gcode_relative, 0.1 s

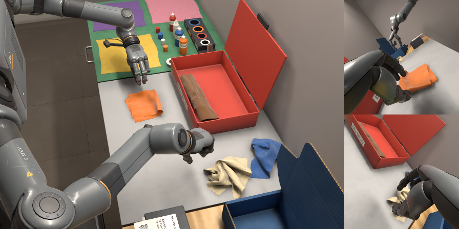R 557 -231 120, 8 4 -100, 88 46 9, 20, tips 17 21 124, 26 72 125, 6 44 75, -13 40 67. L 483 209 60, 5 -53 -85, -13 84 -53, 33, tips 17 -20 124, 26 -70 125, 6 -70 124, -13 -40 66. Base. Camera 300 -844 971, 20 67 -72, 96 -28 1

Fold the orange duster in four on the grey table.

T1 G91 G1 X0.0 Y0.0 Z0.0 A0.0 B0.0 C0.0 S20.1
T2 G91 G1 X-0.8 Y-1.6 Z4.5 A2.0 B0.3 C2.7 S30.0
